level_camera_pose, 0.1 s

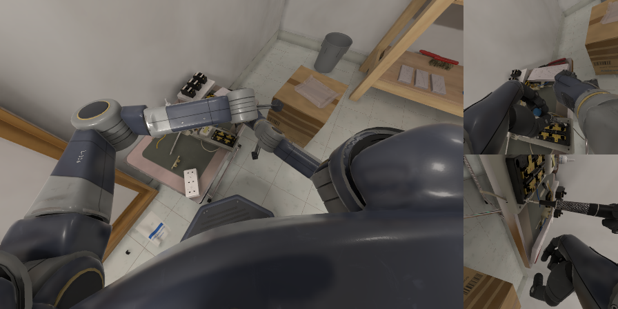R 114 561 457, 43 59 69, -85 0 53, 13, tips 18 27 106, 18 67 108, 7 44 74, -10 40 66, -21 39 59. L 20 471 373, -3 100 3, 10 4 -99, 4, tips 18 -37 124, 23 -56 125, 5 -57 125, -10 -43 56, -22 -42 51. Camera 1082, 0 90 44, 100 0 0
R528640364543559569415500553013t500500500i500500500m500500500r500500500l500500500 L505618343497600503510504401004t500500500i500500500m500500500r500500500l500500500

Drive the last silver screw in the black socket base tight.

L505618343499600503466503406000t498486495i498508497m500508496r500501500l501501501
